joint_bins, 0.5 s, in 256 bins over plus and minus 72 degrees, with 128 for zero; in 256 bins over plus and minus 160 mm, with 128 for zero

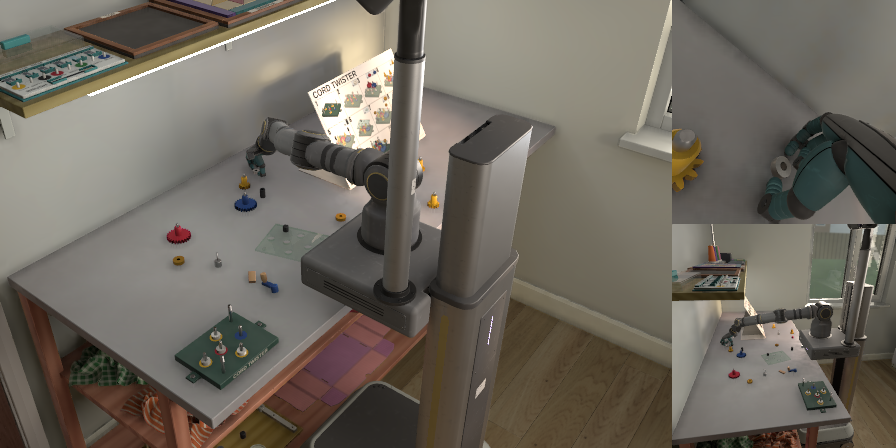R joints 0 95 -66 39 93 37 -30, 681 -207 -2, 0 0 -100, 95 -32 0, 18, tips 13 18 91, 14 61 91, 5 37 63. Torso joints 568. Base. Camera -664 1147 1110, 50 -65 -57, -79 -61 0

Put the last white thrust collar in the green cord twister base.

128 128 128 128 128 128 128 36 129 131 128 129 122 128 128 128 128 128 128 128 128
